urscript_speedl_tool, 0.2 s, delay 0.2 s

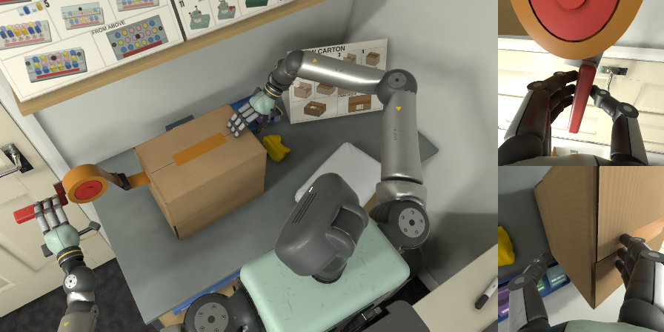R 2 1016 827, -48 82 -30, -69 -57 -45, 103, tips 0 -56 146, 23 65 146, 0 64 146, -23 64 146. L -533 938 495, -51 -11 85, -8 99 9, 16, tips 0 20 145, 23 -12 146, 0 -14 146, -23 -16 146. Camera 1258, 0 83 56, 100 -1 0

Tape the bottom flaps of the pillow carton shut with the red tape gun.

speedl(in_tool([0.068, 0.039, -0.055, -0.23, -0.07, 0.07]), a=5) # right
rq_move(54) # right
set_thumb([0.000, 0.000, 0.000]) # right
set_index([0.000, 0.000, 0.000]) # right
set_middle([0.000, 0.000, 0.000]) # right
set_ring([0.000, 0.000, 0.000]) # right
speedl(in_tool([0.228, -0.140, 0.029, 0.25, 0.13, 0.18]), a=5) # left
rq_move(252) # left
set_thumb([0.000, 0.000, 0.000]) # left
set_index([0.000, 0.000, 0.000]) # left
set_middle([0.000, 0.000, 0.000]) # left
set_ring([0.000, 0.000, 0.000]) # left
